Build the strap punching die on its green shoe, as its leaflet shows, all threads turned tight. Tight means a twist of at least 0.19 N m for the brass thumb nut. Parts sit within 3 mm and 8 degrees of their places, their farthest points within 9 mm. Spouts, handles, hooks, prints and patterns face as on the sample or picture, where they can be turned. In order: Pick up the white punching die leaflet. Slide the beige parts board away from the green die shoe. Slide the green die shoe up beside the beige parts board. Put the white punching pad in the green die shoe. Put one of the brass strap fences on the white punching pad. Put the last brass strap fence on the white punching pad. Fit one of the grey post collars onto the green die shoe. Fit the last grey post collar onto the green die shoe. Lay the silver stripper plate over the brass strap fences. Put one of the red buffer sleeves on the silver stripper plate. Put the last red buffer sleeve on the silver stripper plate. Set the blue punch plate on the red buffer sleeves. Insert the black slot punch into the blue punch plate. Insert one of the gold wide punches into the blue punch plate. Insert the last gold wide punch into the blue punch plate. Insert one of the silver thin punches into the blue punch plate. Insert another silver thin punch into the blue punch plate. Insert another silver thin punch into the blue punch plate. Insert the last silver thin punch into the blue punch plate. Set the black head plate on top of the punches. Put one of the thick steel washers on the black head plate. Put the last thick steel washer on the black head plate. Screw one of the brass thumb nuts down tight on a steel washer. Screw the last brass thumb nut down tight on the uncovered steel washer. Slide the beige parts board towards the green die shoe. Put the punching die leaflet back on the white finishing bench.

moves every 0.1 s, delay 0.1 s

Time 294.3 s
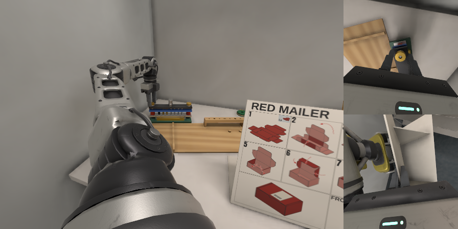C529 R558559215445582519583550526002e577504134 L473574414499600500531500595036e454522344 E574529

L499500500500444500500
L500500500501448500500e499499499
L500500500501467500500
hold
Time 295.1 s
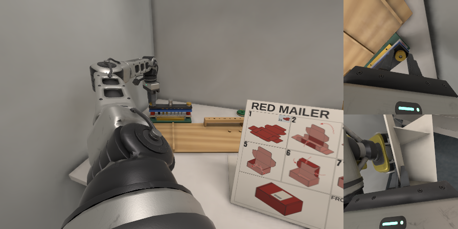C529 R558559215445582519583550526002e577504134 L473574414499600501444499583027e454521344 E574529

hold
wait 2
L500500500500523500500
L500500500500545500500
L500500500499554500500
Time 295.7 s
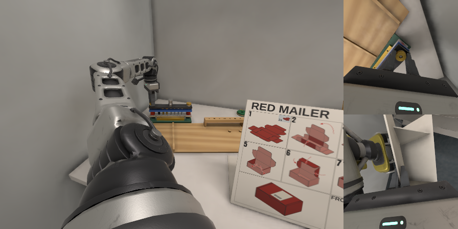C529 R558559215445582519583550526002e577504134 L473574414499600501464499593026e454521344 E574529

L500500500499555500500e500506501
L500500500500556500500
L500500500500556500500
L500500501500555500500
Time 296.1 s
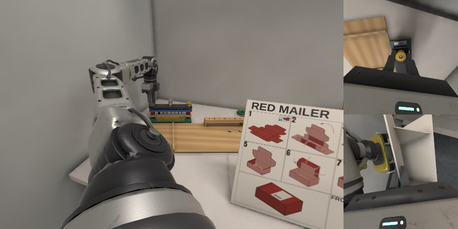C529 R558559215445582519583550526002e577504134 L473574414500600501542499591026e454522344 E574529

L500500501500555500500
L500500501500555501500
L500500501500556501500
L500500501500556501500e500505501
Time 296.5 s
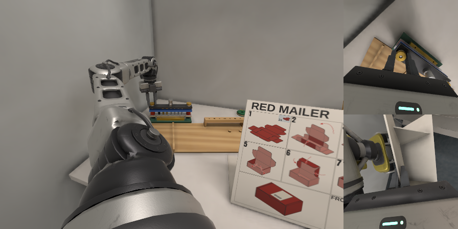C529 R558559215445582519583550526002e577504134 L473574414500600501595500532026e453522344 E574529

L500500501500556500500
L501500501500555500500
L501500501500555500500
L501500501500556500500
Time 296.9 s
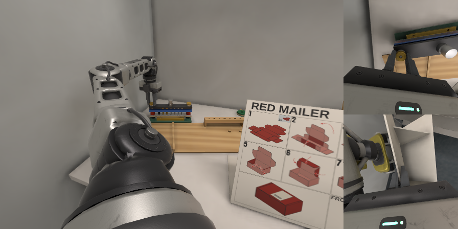C529 R558559215445582519583550526002e577504134 L473574414500600500589500454026e453523344 E574529

L501500501500556500500
L501500501500557500500
L500500500500558500500e499504499
L499500500500557500500
